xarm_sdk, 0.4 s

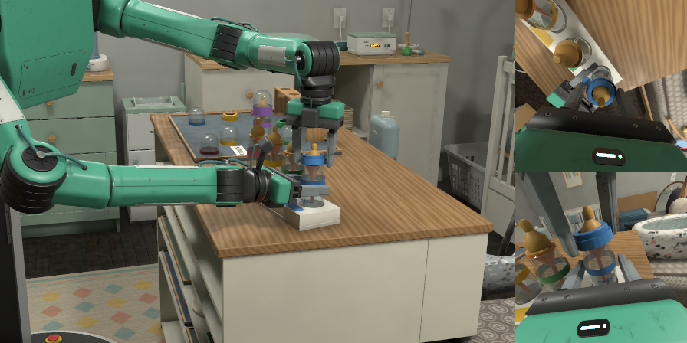R 746 42 917, 66 74 -14, 75 -67 0, 64. L 742 40 975, -1 0 -100, 100 -1 -1, 60. Base. Camera 1116 -1316 1385, -33 90 -30, 94 35 1
right.set_servo_cartesian([746.1, 42.1, 917.2, -178.5, -81.9, 46.7])
right.set_gripper_position(492)
left.set_servo_cartesian([742.0, 40.1, 974.7, -179.7, -0.2, 89.5])
left.set_gripper_position(462)
base.move(0.0, 0.0, 0.0)

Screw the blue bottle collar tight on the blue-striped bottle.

right.set_servo_cartesian([746.1, 42.3, 916.7, -178.5, -82.1, 46.8])
right.set_gripper_position(122)
left.set_servo_cartesian([742.2, 40.5, 974.6, -179.7, -0.2, 89.5])
left.set_gripper_position(105)
